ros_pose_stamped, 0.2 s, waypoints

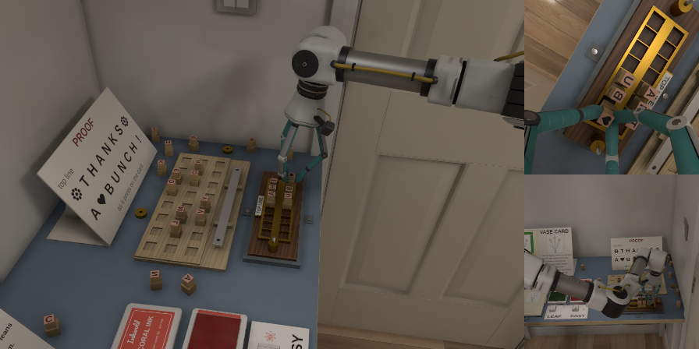R 526 -549 66, 8 14 -99, 91 40 13, 9, tips 0 -19 199, 5 4 199, -6 4 199. Base. Camera 234 145 691, 35 -68 -64, -87 -49 5
pose: {position: {x: 0.5263, y: -0.5485, z: 0.0659}, orientation: {x: -0.543, y: -0.836, z: -0.082, w: 0.006}}
gripper: {position: 0.0089}
thumb: {thumb_x: 0.0000, thumb_y: -0.0189, thumb_z: 0.1993}
index: {index_x: 0.0052, index_y: 0.0041, index_z: 0.1991}
middle: {middle_x: -0.0058, middle_y: 0.0039, middle_z: 0.1993}
base: {forward: 0.0000, left: 0.0000, turn_left: 0.000}

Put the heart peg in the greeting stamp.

pose: {position: {x: 0.5248, y: -0.5444, z: 0.0619}, orientation: {x: -0.541, y: -0.837, z: -0.084, w: 0.007}}
gripper: {position: 0.0000}
thumb: {thumb_x: 0.0000, thumb_y: -0.0062, thumb_z: 0.1953}
index: {index_x: -0.0004, index_y: -0.0054, index_z: 0.1953}
middle: {middle_x: -0.0009, middle_y: -0.0045, middle_z: 0.1961}
